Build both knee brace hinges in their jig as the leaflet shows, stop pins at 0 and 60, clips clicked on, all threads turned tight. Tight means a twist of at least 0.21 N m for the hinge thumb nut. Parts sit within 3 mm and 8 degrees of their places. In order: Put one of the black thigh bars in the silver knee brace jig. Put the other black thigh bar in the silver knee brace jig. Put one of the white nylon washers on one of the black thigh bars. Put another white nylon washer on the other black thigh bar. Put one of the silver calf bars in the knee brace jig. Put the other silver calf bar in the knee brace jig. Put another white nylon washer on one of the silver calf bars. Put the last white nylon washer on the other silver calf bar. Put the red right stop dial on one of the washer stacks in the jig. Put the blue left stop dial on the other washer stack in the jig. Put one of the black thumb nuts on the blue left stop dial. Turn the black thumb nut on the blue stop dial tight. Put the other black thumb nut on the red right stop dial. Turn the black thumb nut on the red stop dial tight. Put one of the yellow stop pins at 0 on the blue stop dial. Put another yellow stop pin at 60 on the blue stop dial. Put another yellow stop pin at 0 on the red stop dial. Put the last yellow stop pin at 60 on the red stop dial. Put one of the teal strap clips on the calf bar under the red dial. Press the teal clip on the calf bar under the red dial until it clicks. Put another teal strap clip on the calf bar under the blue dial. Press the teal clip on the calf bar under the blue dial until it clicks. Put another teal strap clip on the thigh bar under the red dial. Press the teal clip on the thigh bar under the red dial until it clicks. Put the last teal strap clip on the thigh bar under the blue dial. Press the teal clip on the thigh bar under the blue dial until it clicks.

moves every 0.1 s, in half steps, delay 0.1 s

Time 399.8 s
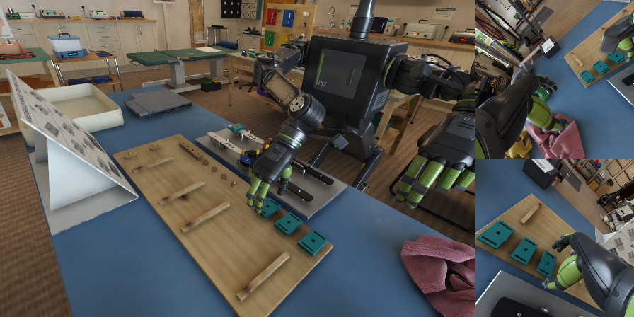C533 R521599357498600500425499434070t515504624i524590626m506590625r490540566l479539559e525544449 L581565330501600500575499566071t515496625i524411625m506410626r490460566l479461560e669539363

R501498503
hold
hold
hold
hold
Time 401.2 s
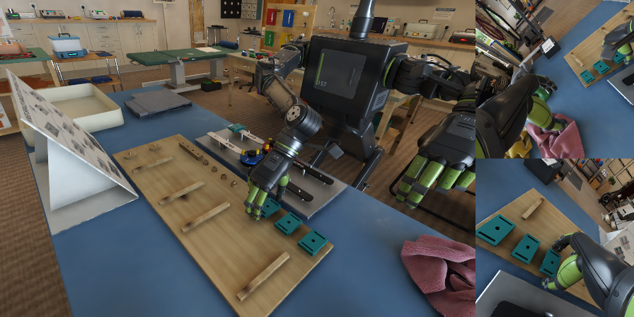C533 R521604357499600501425500434070t515504624i524590626m506590625r490540566l479539559e526547449 L581565330501600500575499566071t515496625i524411625m506410626r490460566l479461560e669539363

hold
Rt500508500i500495500m500494500
Rt500512500i500489500m500488500
Rt500506500i500489500m500489500
Rt500504500i500496500m500495500
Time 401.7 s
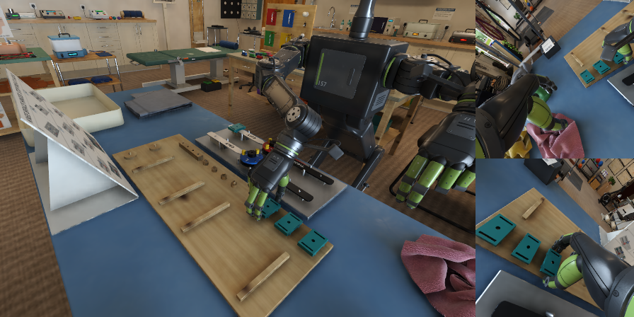C533 R521604357499600501425500434055t515512624i524582626m506582625r490540566l479539559e526547449 L581565330501600500575499566071t515496625i524411625m506410626r490460566l479461560e669539363

Ri499500500m500499500
Rt501512499i499499499m500498499r500500498l500500499
Rt501517498i499495499m500495498r500500497l500500497
Rt501517498i500493499m500493498
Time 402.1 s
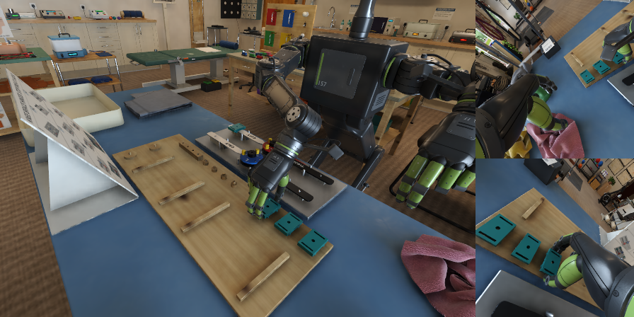C533 R521604357499600501425500434054t515513624i523582625m507582625r490540565l479539559e526547449 L581565330501600500575499566071t515496625i524411625m506410626r490460566l479461560e669539363

Ri500490499m500490498r500500497l501500497
Rr500500497
Ri499491500l501501498
Rm499491499r500500497l500500498
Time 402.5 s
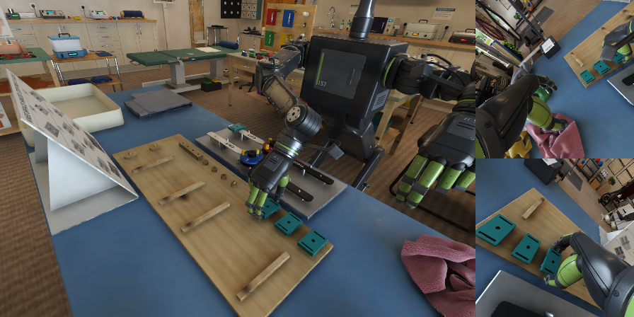C533 R521604357499600501425500434053t515513624i524581625m507581625r490540561l479539555e526547449 L581565330501600500575499566071t515496625i524411625m506410626r490460566l479461560e669539363

hold
R501496503t501517498r500501497l500500498
R500486504
R500474506
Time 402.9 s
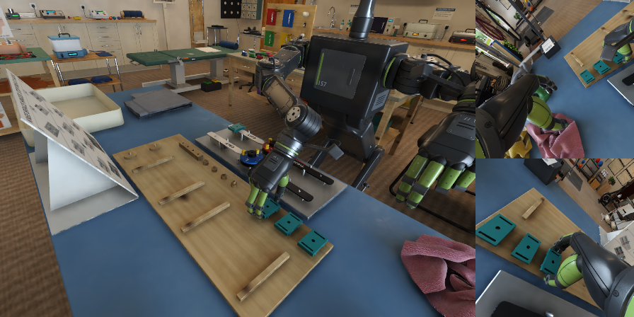C533 R521604357499600501425500434053t515513624i523581626m506581625r491541558l479540553e526546449 L581565330501600500575499566071t515496625i524411625m506410626r490460566l479461560e669539363

R495456513t500517498r499501499l500501499
R490444524
R477444553
R463452582i500492499r500501499l500501499
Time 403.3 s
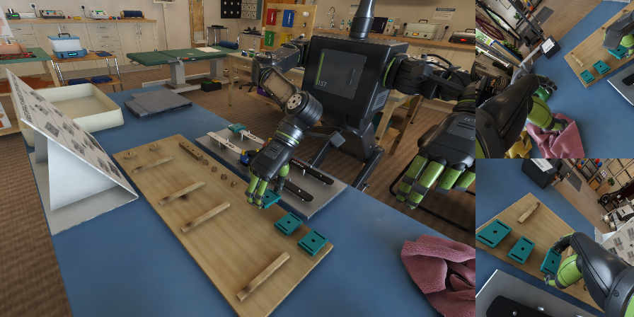C533 R519594360499600500425500434053t515513624i523581626m506581625r490542557l479541552e518540454 L581565330501600500575499566071t515496625i524411625m506410626r490460566l479461560e669539363

R452470597
R453486602e418500581
R452496604e426506587
R452498604e436502591
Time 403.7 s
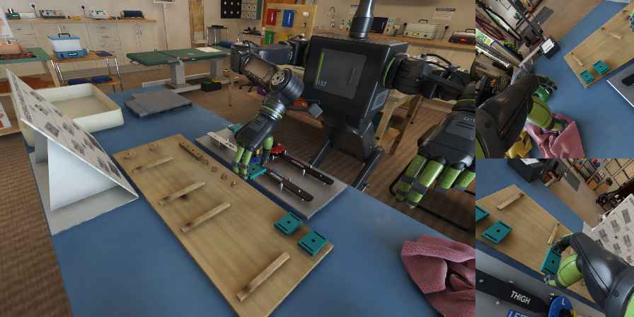C533 R510589381499600500425499434053t514513624i524581625m506581625r490542556l478542551e499538472 L581565330501600500575499566071t515496625i524411625m506410626r490460566l479461560e670538363

R454500604e443500594
R454500604e452498597
R452500604
R452502604
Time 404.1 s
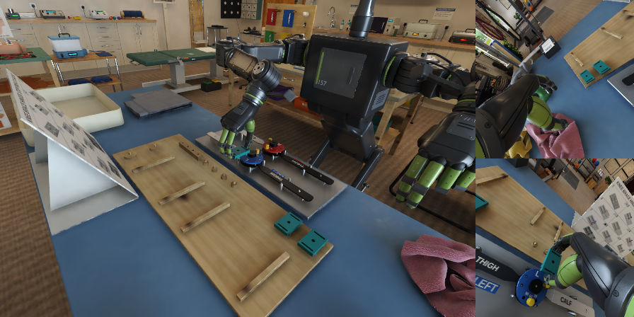C533 R500589403499600500425499434053t514513624i524581625m506581625r490542556l478542551e489538494 L581565330501600500575499566071t515496625i524411625m506410626r490460566l479461560e670539363

R452500604
R452502604
R453504600
R456506592
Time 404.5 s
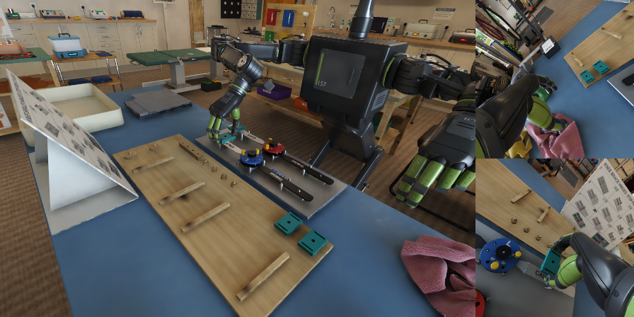C533 R490590425499600500425499434053t514513624i524581625m506581625r490542556l478542551e485539518 L581565330501600500575499566071t515496625i524411625m506410626r490460566l479461560e670539363

R466512575
R476518555
R488520530
R496516511
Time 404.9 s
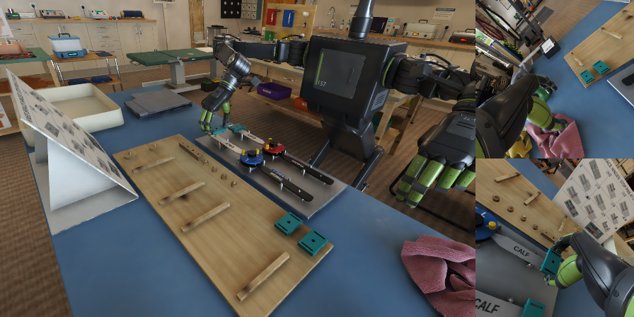C533 R484593440500600500425500434053t514513624i524581625m506581625r490542556l478542551e486540531 L581565330501600500575499566071t515496625i524411625m506410626r490460566l479461560e670539363

hold
R500500500
hold
hold
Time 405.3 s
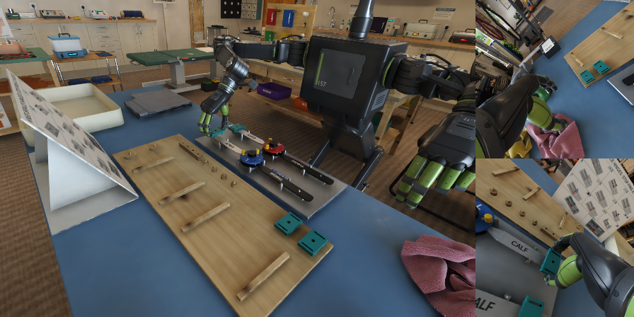C533 R483595440500600501425500434053t514513624i524581625m506581625r490542556l478542551e486541531 L581565330501600500575499566071t515496625i524411625m506410626r490460566l479461560e670539363

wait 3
R501500503
R499502502
R499504502
R499504502
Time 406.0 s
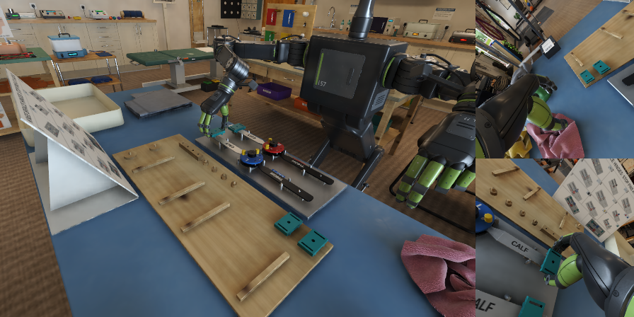C533 R483595440500600501425500434053t514513624i524581625m506581625r490542556l478542551e486541531 L581565330501600500575499566071t515496625i524411625m506410626r490460566l479461560e670539363

R501506503t502517498
R501506503
R499506502
R499506502
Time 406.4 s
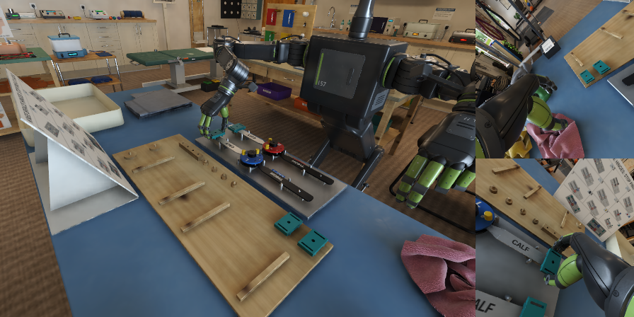C533 R483597440500600501425500434053t515513624i524581625m506581625r490542556l478542551e486542531 L581565330501600500575499566071t515496625i524411625m506410626r490460566l479461560e670539363

R501508503
R501508503
R501506503
R501498503
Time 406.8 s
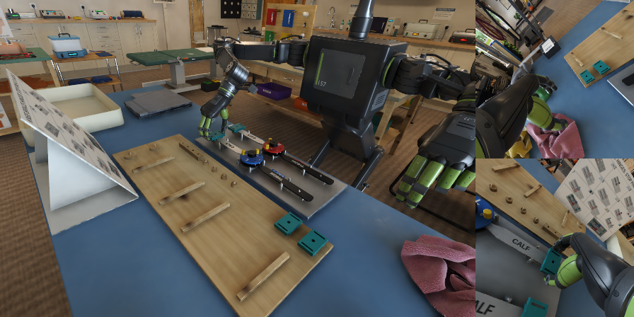C533 R483598440499600500425500434053t515513624i524581625m506581625r490542556l478542551e486543531 L581565330501600500575499566071t515496625i524411625m506410626r490460566l479461560e670539363

R501498503500500500500
hold
hold
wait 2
Rt501514499i499493500m500493499
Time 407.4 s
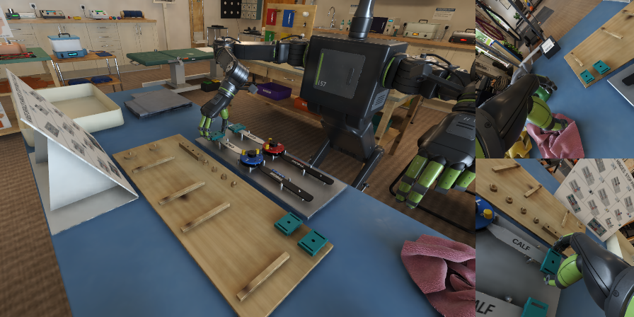C533 R483598440499600500425500434055t515512624i524582626m506582626r490542556l478542551e486542531 L581565330501600500575499566071t515496625i524411625m506410626r490460566l479461560e670539363

Rt500506500i500497500m500497500
Rt500499500i500501500m500501500
Rt500497500i500503500m500503500
Rt500496500i500505500m500505500
hold
R499498502i500502500m500502500r500499502l500499502
Rr500499504l500499503
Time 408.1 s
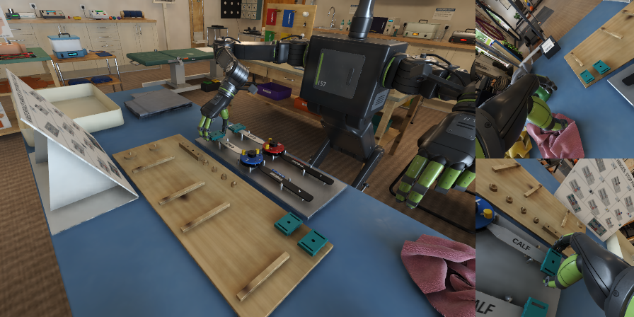C533 R483598440499600501425500434063t515508624i524586626m506586626r490542556l478541551e486543531 L581565330501600500575499566071t515496625i524411625m506410626r490460566l479461560e670539363

Rr500497505l501498506
R501488503r500499506l500500504
R499476502l500500502
R495474496r500501503l500500502
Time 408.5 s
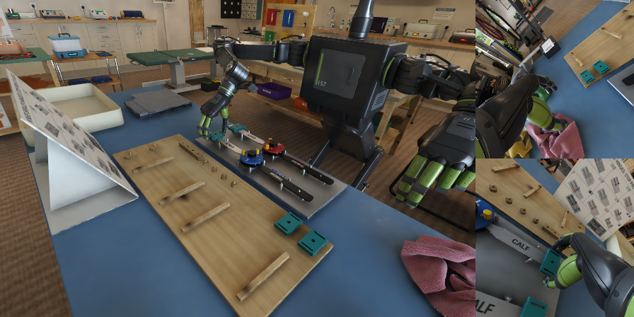C533 R483596440499600500425500434063t515508624i524586626m506586626r490540563l478540556e486542531 L581565330501600500575499566071t515496625i524411625m506410626r490460566l479461560e670539363

R487482488r500500502
R477492478r500500502
R465498469l501500501
R469504475
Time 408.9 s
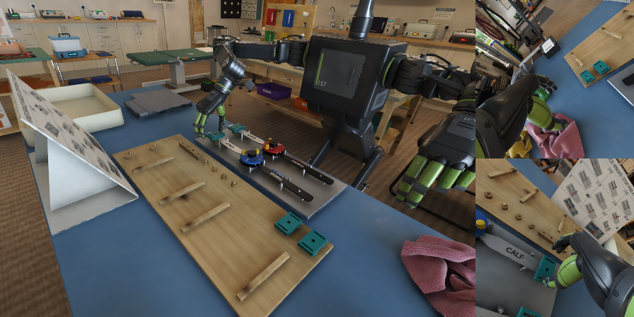C533 R478594435499600501425500434063t515508624i524586626m506586626r490540566l478540558e485541527 L581565330501600500575499566071t515496625i524411625m506410626r490460566l479461560e670539363

R482508486l500500501
R493506495l500499501
hold
hold
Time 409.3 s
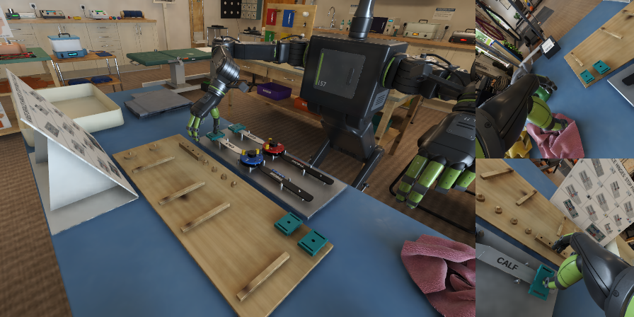C533 R475595433499600501425500434065t515506624i524586626m506586626r490540566l479539559e485541525 L581565330501600500575499566071t515496625i524411625m506410626r490460566l479461560e670539363

Rt501503501
R500504504
R500508504t501504500
R500514504
R500518504t501505500
R500520504
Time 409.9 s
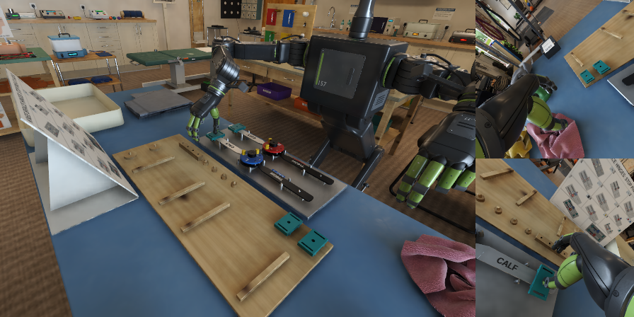C533 R475595433500600501425500434065t515505624i524586626m506586626r490540566l479539559e485542525 L581565330501600500575499566071t515496625i524411625m506410626r490460566l479461560e670539363

R500522504
Rt502506501
Rt502507501
hold
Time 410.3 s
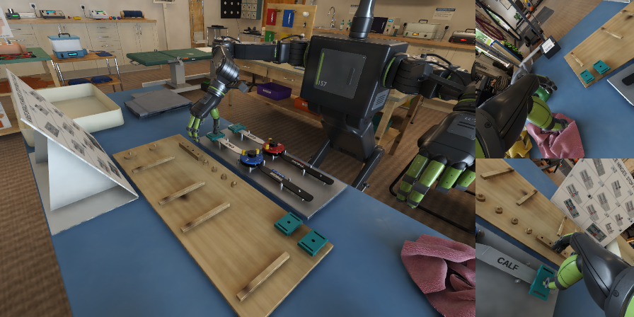C533 R475595433500600501425501434065t514506624i524586626m506586626r490540566l479539559e485542525 L581565330501600500575499566071t515496625i524411625m506410626r490460566l479461560e670539363

Rt503507500
Rt503508500
Rt504508500
R500506504 L488504504
R500490504 L474510507
R501472503 L456518513
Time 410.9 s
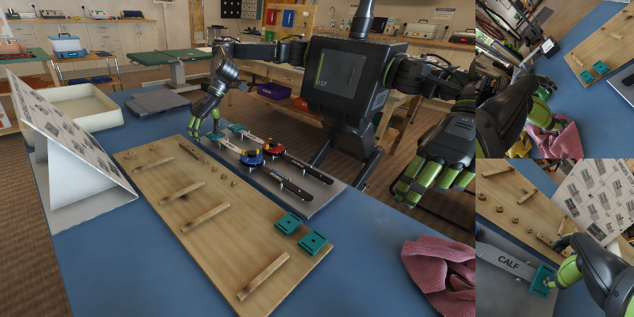C533 R476595433500600501425501434059t516512624i524586626m506586626r490540566l479539559e485541525 L579566331501600500575499566071t515496625i524411625m506410626r490460566l479461560e668540362

R507456503t500499500 L446526517
R521452506t498495500 L431534522
R536452508 L419538526
R546460508 L412542527
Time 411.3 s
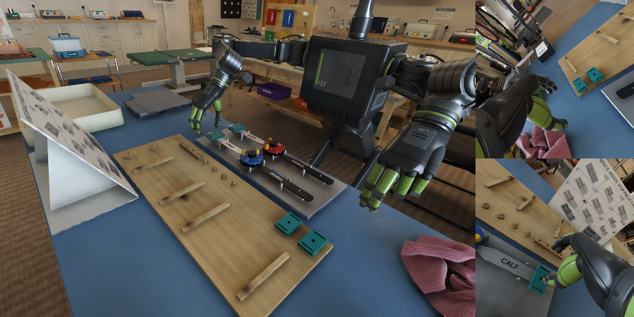C533 R480586433499600500425500434061t516509624i524586626m506586626r490540566l479539559e485538525 L564574335501600500575499566071t515496625i524411625m506410626r490460566l479461560e656542358

R555470507 L412544525
R560480507 L414546526
R562486508499500502500 L414544526e421516494
R561490509 L419550524
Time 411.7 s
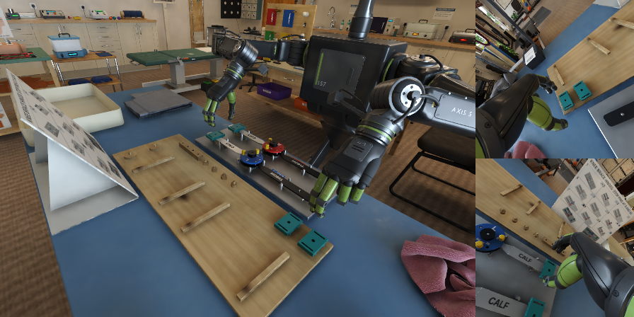C533 R492581434498600500425499434062t515508624i524586626m506586626r490540566l479539559e485535523 L545584340502600500575499566071t515496625i524411625m506410626r490460566l479461560e639547356

R557490508 L427552520
R549492507 L450554517500498500500
R539494505 L472548510
R526494504 L488536504
